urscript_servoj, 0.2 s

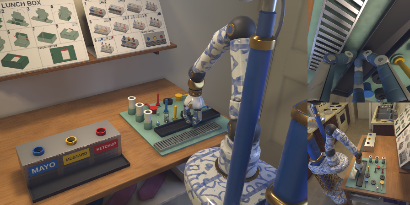R joints 31 19 20 126 -11 36 -3, 410 -78 32, 0 0 -100, 100 0 0, 1, tips 0 -12 146, 6 3 147, -6 3 146. Torso joints 516. Base. Camera -503 747 790, 73 -49 -47, -54 -84 2
servoj([0.5336, 0.3389, 0.3538, 2.1973, -0.1907, 0.6356, -0.0469])
rq_move(254)
set_thumb([0.000, -0.012, 0.146])
set_index([0.006, 0.003, 0.147])
set_middle([-0.006, 0.003, 0.146])
set_torso([0.516])
set_base([0.000, 0.000, 0.0000])

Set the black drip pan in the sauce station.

servoj([0.5348, 0.3354, 0.3551, 2.1966, -0.1885, 0.6394, -0.0488])
rq_move(174)
set_thumb([0.000, 0.022, 0.121])
set_index([-0.032, -0.019, 0.104])
set_middle([0.031, -0.018, 0.105])
